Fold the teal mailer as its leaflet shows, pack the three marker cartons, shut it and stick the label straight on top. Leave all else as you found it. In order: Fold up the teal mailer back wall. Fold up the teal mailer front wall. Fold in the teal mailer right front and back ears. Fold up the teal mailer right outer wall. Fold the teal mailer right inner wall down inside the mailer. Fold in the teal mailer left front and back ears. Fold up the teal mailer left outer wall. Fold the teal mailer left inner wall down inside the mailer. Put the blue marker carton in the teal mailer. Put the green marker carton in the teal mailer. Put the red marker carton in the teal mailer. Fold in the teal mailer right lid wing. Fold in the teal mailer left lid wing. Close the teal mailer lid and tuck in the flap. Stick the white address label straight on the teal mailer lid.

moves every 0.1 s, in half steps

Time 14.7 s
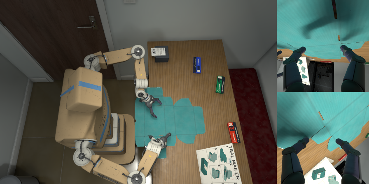C567 R544860312538588530551453572075t500453646i500545647e493776246 L530865368555578470536510593101t500559647i500442647e493781438

R497486492533538538500t500499500i500502500 L457500433514534497500t500504500i500496500
R497488489533538538500t500500501 L460502438513532498500
R497486489534540539500 L464508448510528498500
R496486490534540539500t500505500i500494499 L476516465507518499500
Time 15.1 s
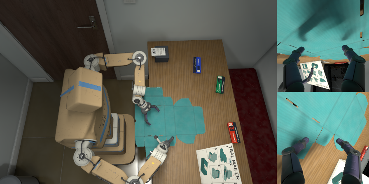C567 R543858310525588540577456546078t500452646i500547647e491779242 L523866356549580466554502584108t500563647i500438647e496781427

R496486490534540539500t500500499i500500499 L486524483504510499500e501510473
R496488490534540536500t500506499i500491499 L494524494503504500500e501510484
R494488489534538536500t500499500i500500501 L497516500e499514496
R494488489536538538500t500501500i500501500 L497508503500500500500
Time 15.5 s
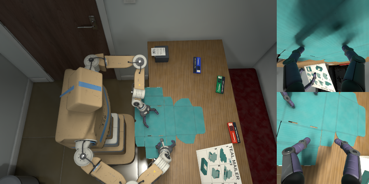C567 R542856308516582556596473512069t500456646i500542646e488784237 L521871352547581466560499580108t500563646i500438647e496783424

R494488492534540539500i500503500
R494488492534540539500 Li500499500
R496490490534538536500t500501500i500499500 L497500503501500499500
R497498486536534535500 L496500501507498496500
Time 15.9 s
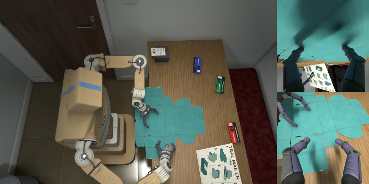C567 R542853306513568572597506477071t500456646i500544646e483790232 L521871353548581465560499580110t500563646i500437647e496784424

R503508483536528532500t500505500i500495500 L494498500513498490500
R514524477537520525500t500508500i500489499 L493498499517498486500
R522538471537510517500t500504500i500496500 L493500499518498484500
R527548476536504512500t500502500i500497500 L492500500520496486500i500501500
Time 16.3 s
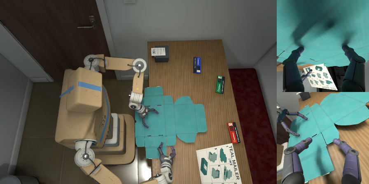C567 R544858302512550586589532469057t500462646i500536646e482798234 L520870352555579474558487581110t500564646i500437647e496784416

R524546490530500507500t500510499i500487498e541544590 L492500500520496486500
R516530524520500503500t500501500i500499500 L492502500515496487500i500501500
R505510558t500500501 L496502501511496491500t500499499
R498498579 L497502503
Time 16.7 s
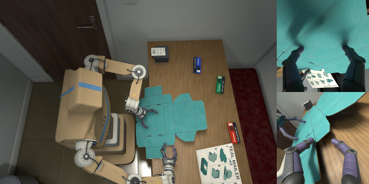C567 R548864303511537592588540474048t500466646i500531646e487805247 L519870352561577481555477580111t500564646i500437646e496785406

R495496582t500499500
R498496576500500500500 L499502501503500497500
R498496568 Li500502501
R498496559 Lt500499501
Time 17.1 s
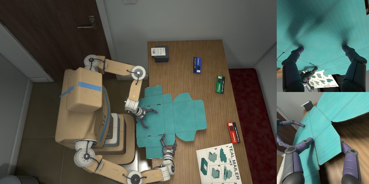C567 R548864321510536593588540474055t500464646i500535646e488808252 L519870352562577483554475580111t500564645i500436646e495786405

R496496552 Lt500498501
R498496531
R496496513 Li500502501
Lt500498501
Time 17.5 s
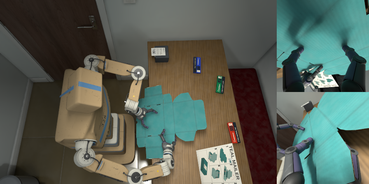C567 R548864328510536593588540474055t500464646i500535646e488809254 L519870352562577483554475580110t500564646i500437646e495786404

Ri500501501
R497496503500502500500i500500501
R501496501501504507500t500507499i500489499 L501504504494502500500
R506498500502506516500t500516497i500477494 L503508506487506502500
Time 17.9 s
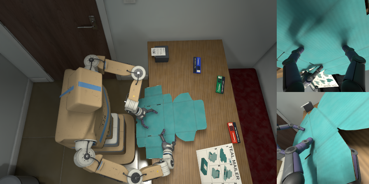C567 R548864327511536593587542474052t500465646i500534647e488809254 L519870352562577482554476581110t500564646i500437646e495786406

R509498503502508521500t500523493i500467488 L504508507483506503500t500497501i500502501
R509498503502508521500t500520493i500471488 L503510506482506502500e505494555
R508498500502508518500t500506498i500490497 L504512504482506502500
R508496500502506516500t500489506i500511506 L504514504480504503500
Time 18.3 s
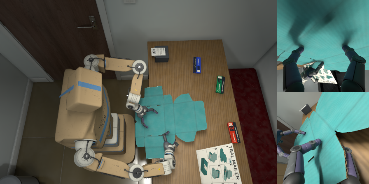C567 R550865327511536593578555470005t500488639i500510640e491808260 L519871352560574470558486580110t500564646i500437647e496784416

R508496500502506513500t500489507i500513507 L504518504480504506500
R508496500500506511500t500496504 L504520504479504507500t500496501e494518555
R507498499500504508500t500504499i500489497 L503522503480504506500t500495501e492526551
R507496499500502506500t500513495i500472489 L501524504483504506500e491528544
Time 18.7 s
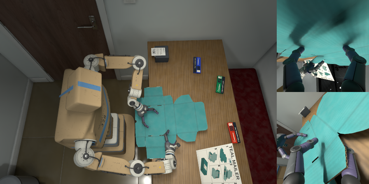C567 R552866327510536593572562468031t500480645i500528648e492808266 L520871353560569460558496581110t500565645i500438647e495787426

R501490499497496492500t500519491i500460481e506492511 L500522503486504506500t500494501e490526533
R493482499491490475500t500517492i500461480e506488491 L500522503e489524526
R483478497491484463500t500507497i500474487 Lt500494502i500501500
R479478496491482458500t500504501i500483493 Lt500494502
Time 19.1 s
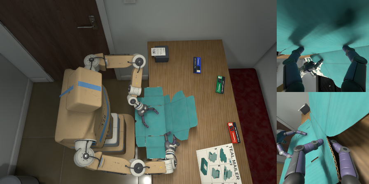C567 R551864327510539592581550470000t500494639i500508642e492807264 L520872353561567457559498581110t500564645i500437647e494790430

R476480496498484453500t500498503i500491497
R474482495505486452500t500497502i500492497
R473488496511488452500t500495502i500494497 Lt500493503
R470494496512490453500i500496499
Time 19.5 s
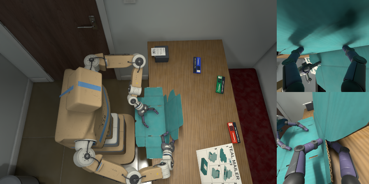C567 R547862326513533593596520479002t500492642i500510644e486812252 L520872353560567457559500581111t500564646i500436646e494790430

R469498498512490453500t500501500i500499500
R469502498511490452500t500504499
R470504499509490450500 Li500503501
R469506500506490450500i500494498
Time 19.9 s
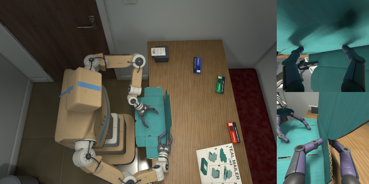C567 R543861326516520597598488486006t500493642i500516647e480817247 L520872353560567457558500581110t500564646i500436646e494790430

R467510499501490450500
R466512500497490452500
R463518500494492455500i500492497
R459522499492494459500i500488496
